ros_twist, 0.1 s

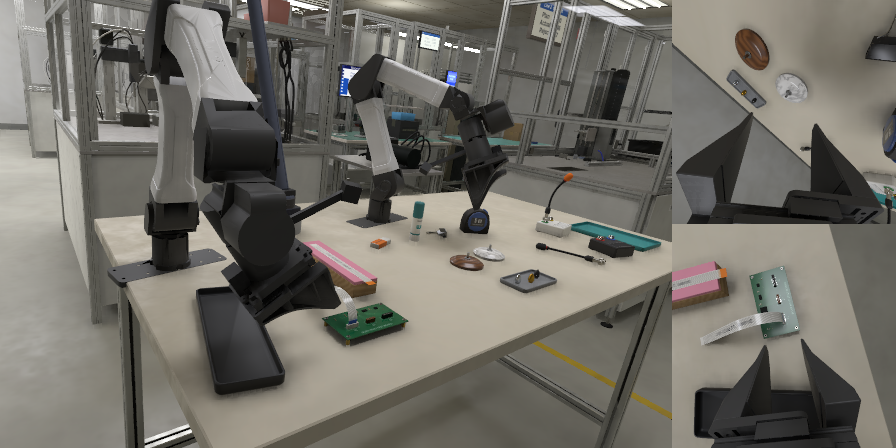R 411 -250 74, 14 52 -84, 97 -23 2, 42. L 322 322 113, 57 -12 -81, -35 86 -37, 75. Camera 772 -628 330, -65 70 -29, 70 70 10

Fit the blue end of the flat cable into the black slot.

right_twist: {linear: {x: 0.019, y: 0.026, z: -0.028}, angular: {x: 0.00, y: 0.00, z: 0.00}}
right_gripper: {position: 0.042}
left_twist: {linear: {x: 0.000, y: 0.000, z: 0.000}, angular: {x: 0.00, y: 0.00, z: 0.00}}
left_gripper: {position: 0.075}
